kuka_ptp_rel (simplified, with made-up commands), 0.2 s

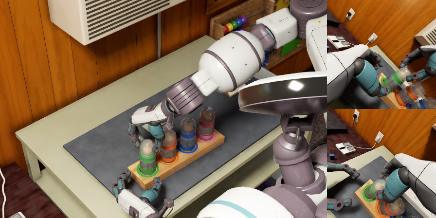R joints 136 41 -114 127 52 -60 82, 642 -27 156, 0 1 -100, 95 31 0, 39, tips 22 26 153, 30 86 155, 5 86 155. L joints 39 46 -51 135 -35 -53 153, 585 44 93, 59 -78 -22, -80 -60 1, 69, tips 21 -13 153, 30 -102 155, 6 -103 155. Torso joints 387. Base. Camera -217 691 1269, 56 -51 -66, -67 -74 1

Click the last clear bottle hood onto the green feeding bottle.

R: PTP_REL {A1 -0.20, A2 -0.06, A3 -0.04, A4 -0.02, A5 -0.26, A6 -0.02, A7 0.13}
R: GRIP(24.5)
L: GRIP(69.4)
